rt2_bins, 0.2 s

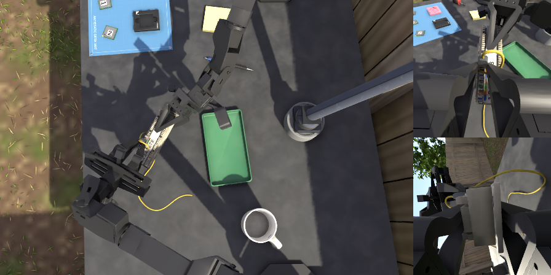R 368 44 958, 70 68 -22, -16 -15 -98, 26. L 415 88 981, -40 -71 -58, -87 49 0, 11. Camera 258 243 1836, 0 -20 -98, -100 0 0

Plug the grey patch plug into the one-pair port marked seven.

0 128 128 128 128 128 128 193 128 128 129 128 128 128 57
